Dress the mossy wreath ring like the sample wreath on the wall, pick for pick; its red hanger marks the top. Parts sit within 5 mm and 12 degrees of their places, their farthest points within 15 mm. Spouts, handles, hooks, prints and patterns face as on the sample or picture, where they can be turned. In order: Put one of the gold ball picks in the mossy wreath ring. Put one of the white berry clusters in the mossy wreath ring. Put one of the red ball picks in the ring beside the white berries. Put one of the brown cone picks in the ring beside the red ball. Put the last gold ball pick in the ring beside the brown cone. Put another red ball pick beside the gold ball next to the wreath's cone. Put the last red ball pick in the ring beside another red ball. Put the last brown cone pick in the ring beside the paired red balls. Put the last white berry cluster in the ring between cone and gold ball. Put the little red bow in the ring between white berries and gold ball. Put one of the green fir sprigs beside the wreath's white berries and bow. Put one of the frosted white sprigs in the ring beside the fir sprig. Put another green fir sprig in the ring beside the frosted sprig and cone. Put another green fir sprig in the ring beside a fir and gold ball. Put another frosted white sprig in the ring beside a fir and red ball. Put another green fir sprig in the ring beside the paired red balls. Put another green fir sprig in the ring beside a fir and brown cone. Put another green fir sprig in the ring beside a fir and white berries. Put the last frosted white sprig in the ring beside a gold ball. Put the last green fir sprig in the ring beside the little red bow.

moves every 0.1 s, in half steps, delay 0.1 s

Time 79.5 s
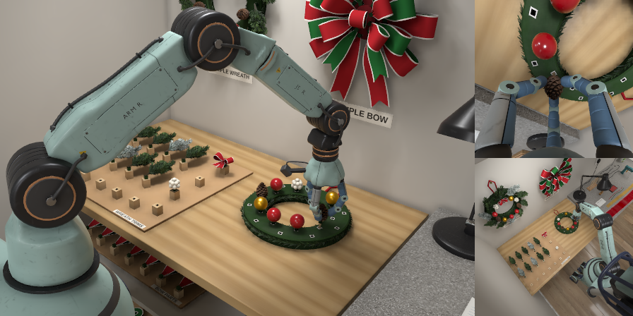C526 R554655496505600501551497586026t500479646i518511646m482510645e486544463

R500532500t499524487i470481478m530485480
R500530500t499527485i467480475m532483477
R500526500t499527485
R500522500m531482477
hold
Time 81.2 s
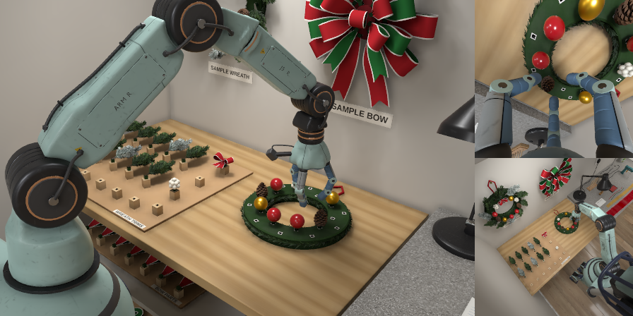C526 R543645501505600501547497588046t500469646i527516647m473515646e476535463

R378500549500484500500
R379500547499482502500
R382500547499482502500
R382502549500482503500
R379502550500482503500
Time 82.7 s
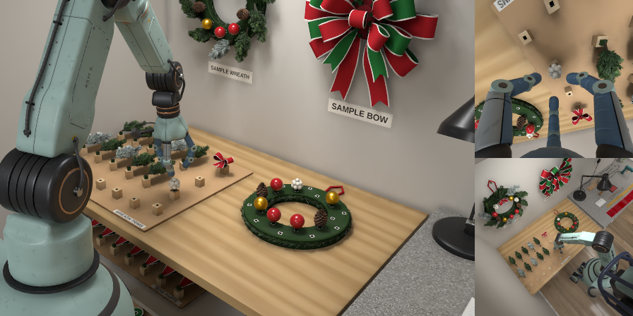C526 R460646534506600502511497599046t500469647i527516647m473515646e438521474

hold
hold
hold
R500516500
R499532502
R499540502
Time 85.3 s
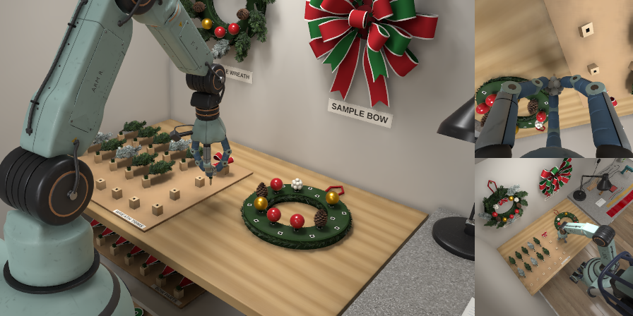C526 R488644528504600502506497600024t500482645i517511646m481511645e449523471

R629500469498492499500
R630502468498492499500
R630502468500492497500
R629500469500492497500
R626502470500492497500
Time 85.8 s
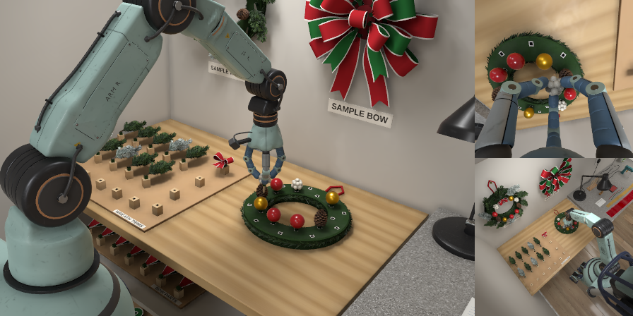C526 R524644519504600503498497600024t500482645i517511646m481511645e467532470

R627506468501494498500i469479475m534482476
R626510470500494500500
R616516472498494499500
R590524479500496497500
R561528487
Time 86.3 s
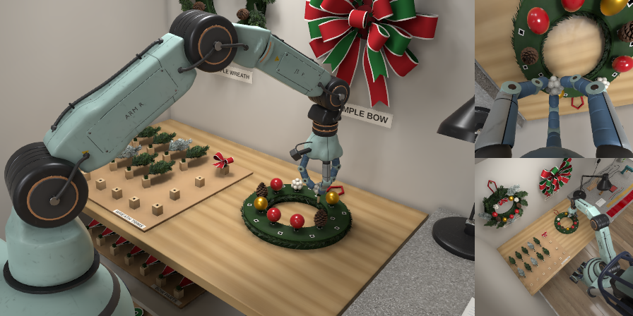C526 R558646511503600503491497600024t500482645i517511646m481511645e486549469

R531522494
R508512499
R499504502
hold
hold
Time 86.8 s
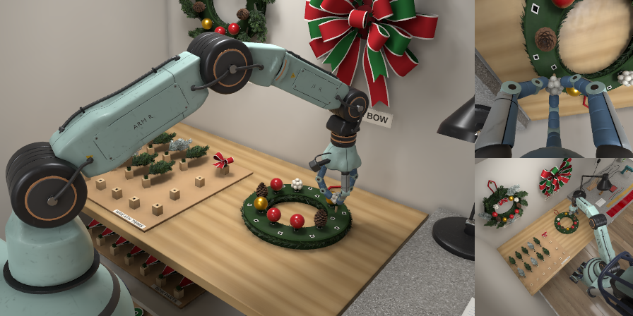C526 R566651509504600503490497600024t500482645i517511646m481511645e492556468

hold
hold
R497502498
R494504495499500502500
R492504494498500503500
R494506495496500502500
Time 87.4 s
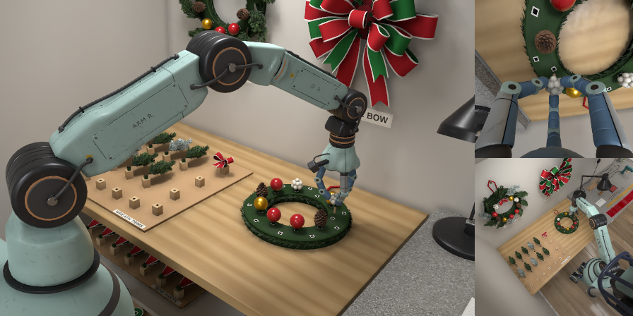C526 R565651508504600503491498600024t500482645i517511646m481511645e491556468

R495510496
R497512498499500502500
R500512500
R505514504
R503520502
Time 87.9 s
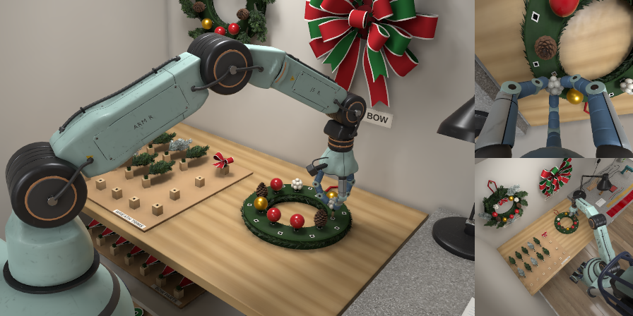C526 R564654508502600501490499600024t500482645i517511646m481511645e492557469

R500524500
R498526499
R500530500
R500530500
R500528500
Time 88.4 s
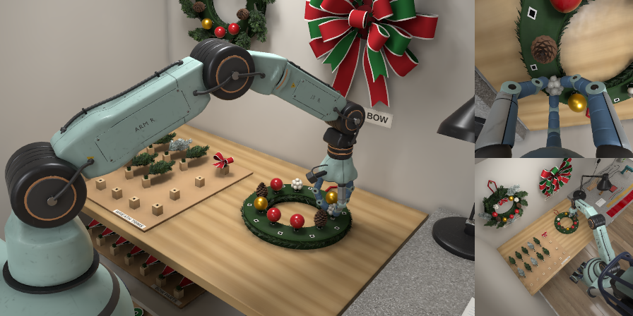C526 R564659508503600501490499600024t500482645i517510646m481511645e493560469

hold
Ri467481475m532481476
hold
hold
R500516503t500514493i482489490m518490491
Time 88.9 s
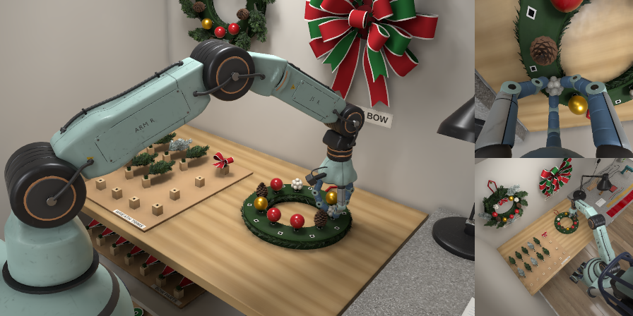C526 R564660507503600501490499600024t500482645i517511645m481510645e493560469

R500512503t500499500i500499500m501500500
R502504501t500498500i502501500m499501500
R500494500t500499500i501500500m500501500
R499476502t500499500i501501500m499501500
R493456505500504500500t500494500i504503500m496503500
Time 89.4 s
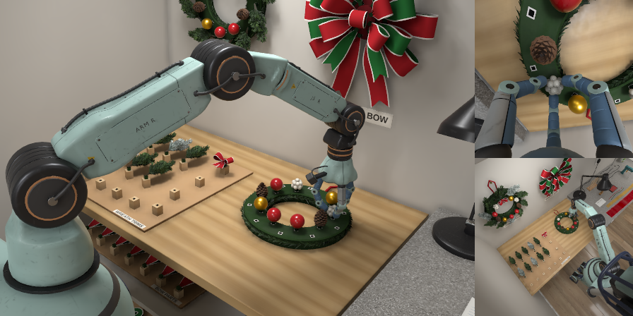C526 R564659508502600501490500600029t500479646i520511646m479512646e493560469

R474446523501522498500t500489500i508505500m492505500
R451450546503542500500i508505501m493504501
R431462565503566502500t500494501
R421476575503584502500
R421486575504590501500
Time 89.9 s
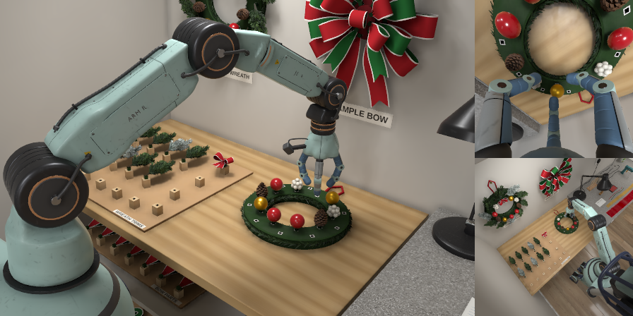C526 R552647519503600501530498595048t500468646i527516647m472516646e485550472

R426492571506592502500i501500500
R428496568508594503500
R430498567505594504500t500499500
R431500565505594504500
R431502565508594503500
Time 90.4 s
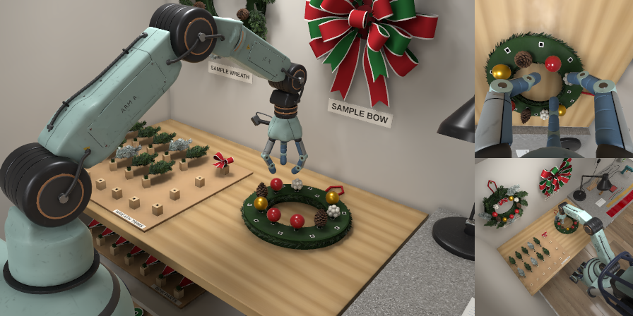C526 R532645539503600502593496537049t500467647i528516647m472516646e474546480

R432500564508594503500
R431500565505594504500
R427500570505596504500
R426502571508594503500
R422502573506594505500
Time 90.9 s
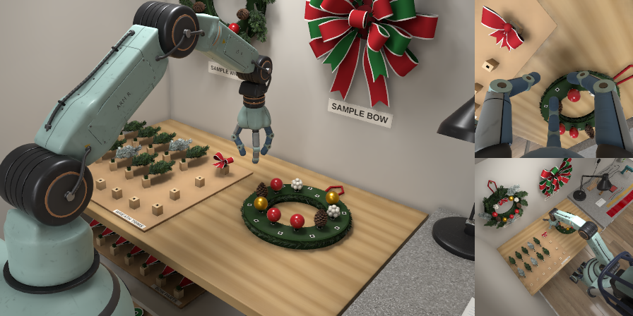C526 R512645557504600503586498450049t500467647i528516647m472516646e465546489

R421502575506590505500
R430504567505572504500
R445506551503550502500
R469504529503528502500
R489504511502512501500
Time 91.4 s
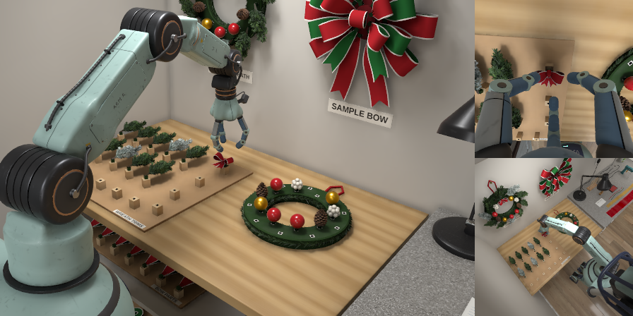C526 R494646574504600504537502407050t500467647i528516647m472516646e456551498

hold
R500502500
hold
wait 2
R497516500
R497532500
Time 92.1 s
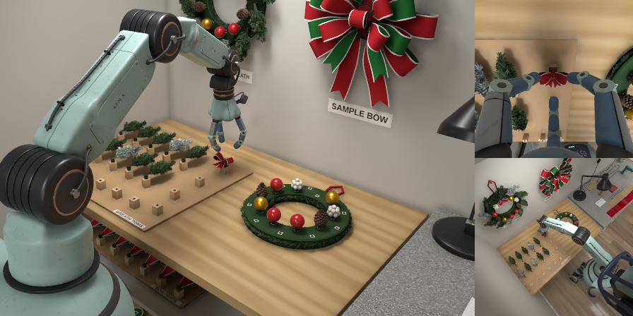C526 R493647575504600505535503406050t500467647i528516647m472516646e456551499

R497540500
R497538500t500506500i496497500m504498500
R497532500
R499524502t500506500i496497500m504498500
R500514500t500506500i495498500m504498500
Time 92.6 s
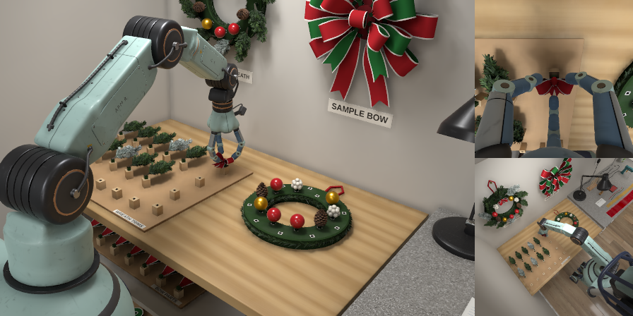C526 R492656575504600504535503406042t500471647i526514647m475514646e456555501

Rt500500499i495498500m504498500
R500502500t500499500i495498500m504498500
Ri500501500m504498500
Rt500504499i496498498m503498499
Rt500506499i495498498m504498498
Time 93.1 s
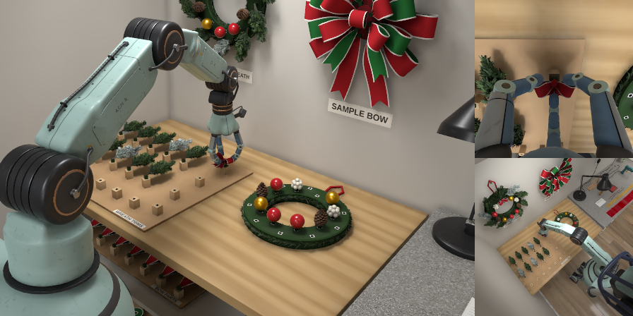C526 R492658575504600504535503406037t500472647i523513647m479513647e457556501

hold
hold
R498482499t500502499
R500460497
R508440493i497500499
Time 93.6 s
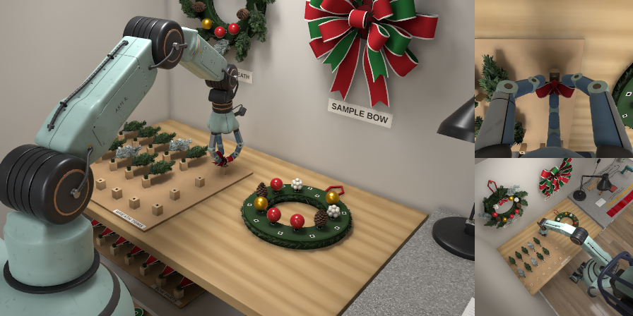C526 R492655575504600505535503406032t500476646i521511646m479513646e456555501

R524432486
R555440469
R584452452499502502500
R601470443m504498498
R608486437497502500500i497501499
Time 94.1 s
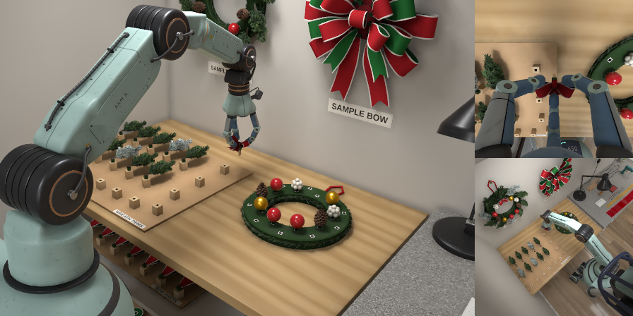C526 R506640567503600504534503406032t500476646i520511646m479512646e460549494

R611496437497504500500
R611500437m503498499
R612504436499502502500
R611508437497502500500i498500499
R608520437m504498499
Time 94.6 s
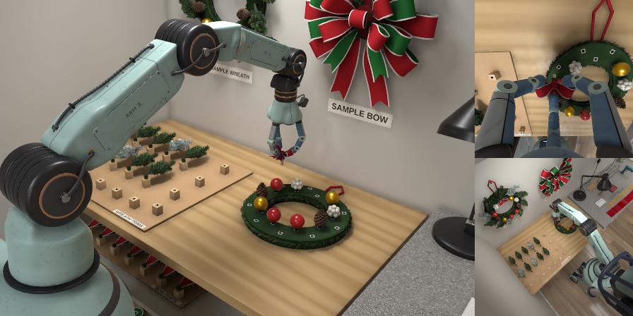C526 R537639549502600503532502405032t500476646i520512646m479512646e475554487

R597532444498502499500
R569546461
R539552480500502500500i498499500m504499499
R516536492
R503514500
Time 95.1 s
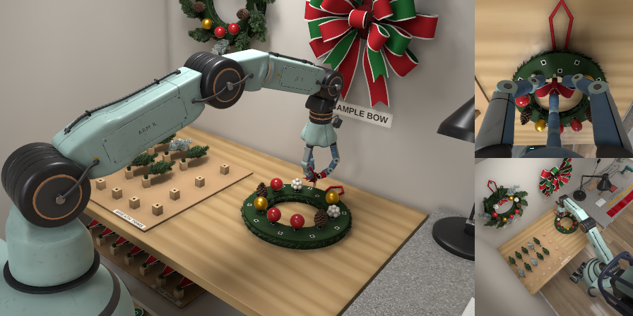C526 R556650538501600502530502405032t500476646i520512646m480512646e488569483

R500504500m504498499
hold
hold
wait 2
R501502498
R505504494
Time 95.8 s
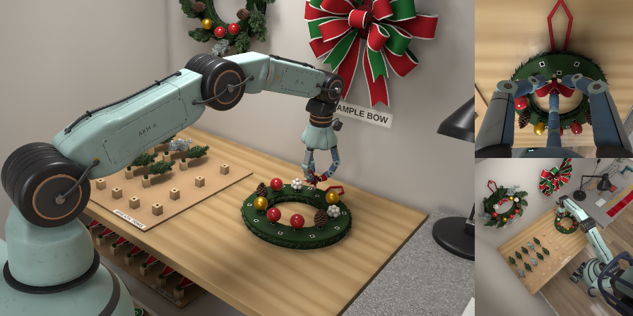C526 R557651538502600502530502405031t500476646i520512646m480512646e489570483

R507506491
R509506492
R507510495
R504514495
R499516494m504499499
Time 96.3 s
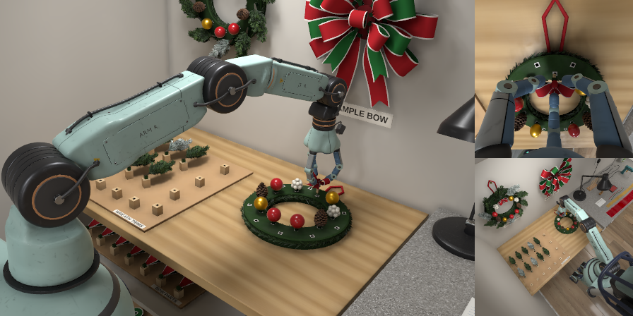C526 R558653536502600502530502405031t500476646i520512646m480512646e490571483

R497516495
R498512499
R500510503
R502512504m503499499
R503512502m502499499
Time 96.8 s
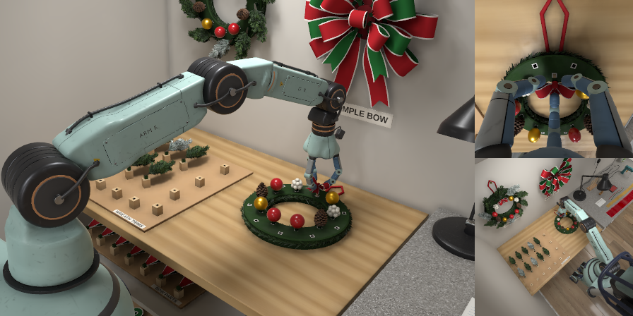C526 R558656536502600502530502405030t500476646i520511646m481512646e490572483

R503510502i498501499
Rt500501500i499499499m501498499
hold
hold
R503502502
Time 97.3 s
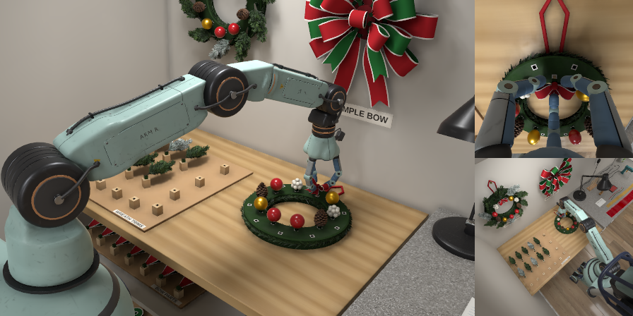C526 R558657536501600502530501405030t500477646i519511645m479512645e491574483

R503498502500500500500t500496500i504502501m498501501
R502496501499500502500t500493500i508505501m494503501
R500492500t500492501i509505502m493504502
R500482500t500494501m494503501
R500474500497500500500
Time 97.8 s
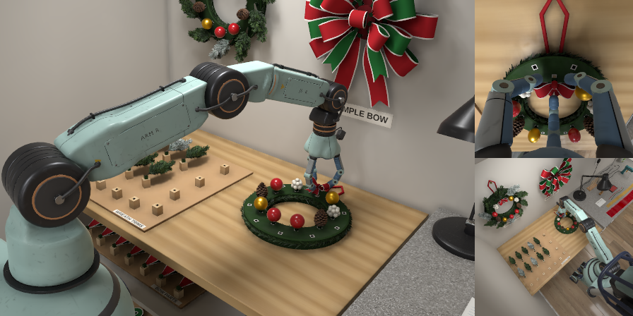C526 R559656536501600501530501405043t500470646i526515646m474515647e491575483

R498470499i501501500
R495470496499500502500t500506500i494497500m506497500
R490476490t500512500i489494500m511494500
R485488483t500512500i489494500m511494500
R485498483t500512500i490494500m511494500
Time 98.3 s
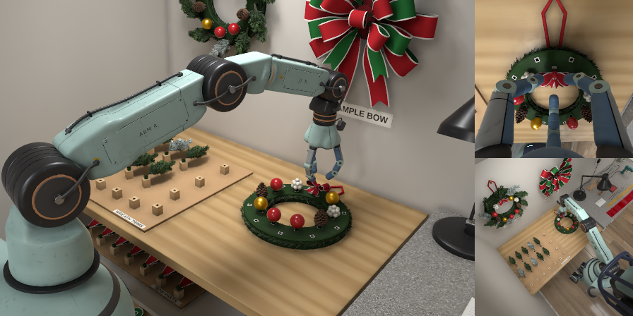C526 R557649535500600500530500405033t500476647i521512647m478512647e490571482

R488502486t500504499i494497498m505497498
R493504492t500504500i496498500m504498500
R498504499t500503499i495497498m504497498
Rt500502500i499499500m501499500
Rt500503499i496498498m504498498
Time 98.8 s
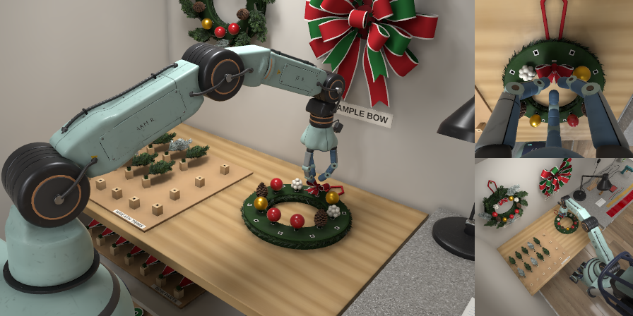C526 R555649532500600500530500405014t500485646i512507646m487507646e488564481

Rt500500501i501501501m499501501
hold
Ri502501501
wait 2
R503504502t500500499
R507508508
R505512507
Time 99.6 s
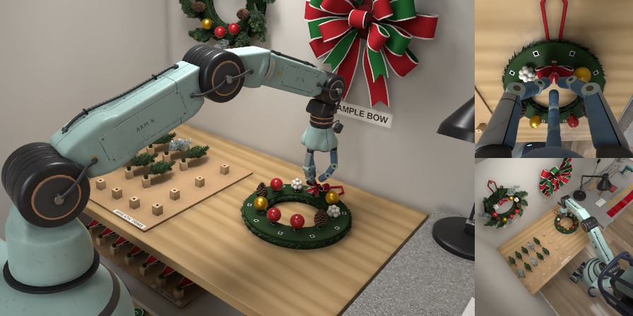C526 R556650533500600500530500405014t500485647i513508647m487508647e488565481

R503514502
R502516501
R500522500t500499501
R500524500
R502520501
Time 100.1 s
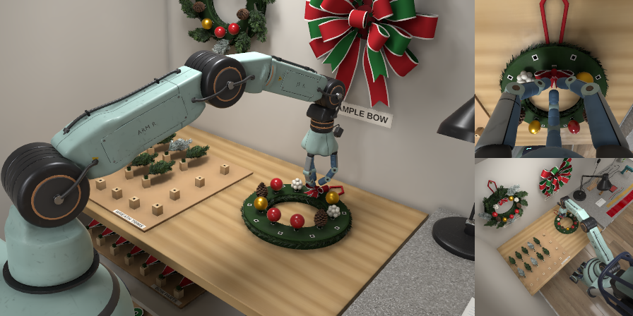C526 R556654533500600500530500405013t500486646i512507646m487508647e489568482

R502516501i502501501
R500512500i502501502
Rt500498501
hold
Ri503501502
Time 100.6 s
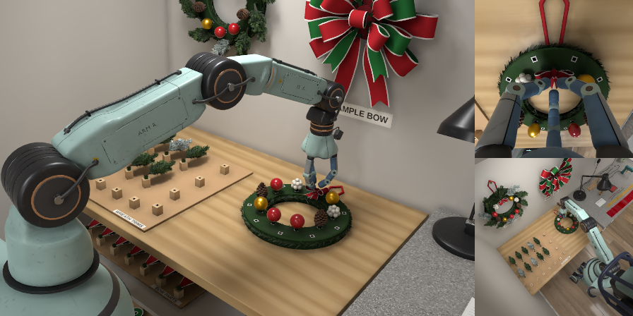C526 R556655534500600500530500405013t500486646i512507646m487508647e490569482

Rt500497502i503502502
hold
R500500500i504502502
R500488500
R497474500500498500500i503502501
R489464504500494500500t500501499i499500499
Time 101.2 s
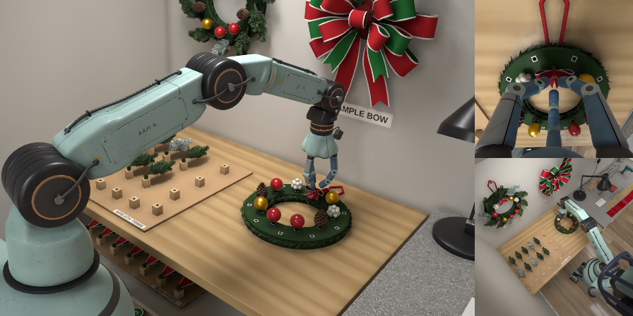C526 R556654534500600500530500405016t500484648i514508648m487508647e489569482

R463470514500482500500i498499499
R435480525500468500500t500496499i502501499m496502500
R409488535500452500500t500484499i513508499m486508500
R390496543500436500500t500474500i524514500m476514500
R382500547498428499500t500474500i524514500m476514500
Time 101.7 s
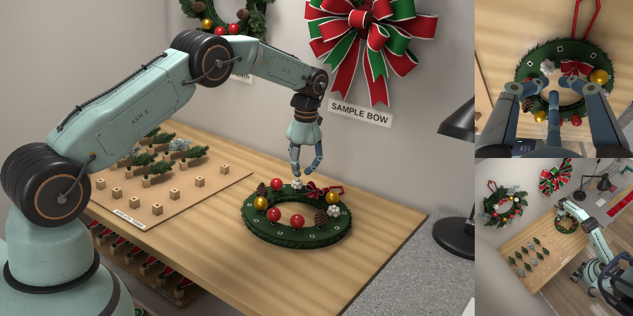C526 R543648539500600501552500415023t500479647i517510647m483510647e481556483

R383500545498424499500
R382500547500418500500
R382500547500414500500
R383500548500412500500
R382500547499410502500
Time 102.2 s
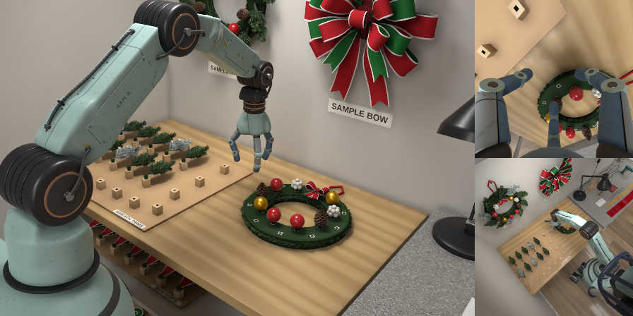C526 R510648552502600501597499474077t500454647i540523647m460523647e464544488

R383500545497406500500
R386500545498406499500
R384500546500406500500
R383500545500406500500
R384500546500406500500
